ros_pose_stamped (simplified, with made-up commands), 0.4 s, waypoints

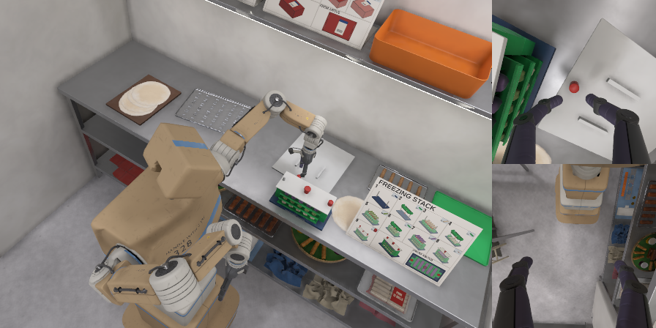R 283 -34 242, 0 0 -100, 0 100 0, 126, tips 0 -74 146, 0 74 147. L 243 642 77, 0 -1 -100, -48 87 0, 36, tips 0 27 146, 0 -26 146. Base. Camera 466 -457 1414, -27 57 -78, 85 52 9
right_pose: {position: {x: 0.2834, y: -0.0340, z: 0.2418}, orientation: {x: 0.000, y: -1.000, z: 0.001, w: 0.001}}
right_gripper: {position: 0.1261}
right_thumb: {thumb_x: 0.0000, thumb_y: -0.0744, thumb_z: 0.1461}
right_index: {index_x: 0.0000, index_y: 0.0737, index_z: 0.1467}
left_pose: {position: {x: 0.2429, y: 0.6415, z: 0.0767}, orientation: {x: 0.250, y: -0.968, z: 0.002, w: 0.001}}
left_gripper: {position: 0.0355}
left_thumb: {thumb_x: 0.0000, thumb_y: 0.0265, thumb_z: 0.1458}
left_index: {index_x: 0.0000, index_y: -0.0256, index_z: 0.1461}
base: {forward: 0.0000, left: 0.0000, turn_left: 0.000}

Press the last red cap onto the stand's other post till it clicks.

right_pose: {position: {x: 0.2833, y: -0.0340, z: 0.2418}, orientation: {x: 0.000, y: -1.000, z: 0.002, w: 0.001}}
left_pose: {position: {x: 0.2428, y: 0.6409, z: 0.0718}, orientation: {x: 0.254, y: -0.967, z: 0.003, w: 0.001}}
left_gripper: {position: 0.0363}
left_index: {index_x: 0.0000, index_y: -0.0262, index_z: 0.1462}
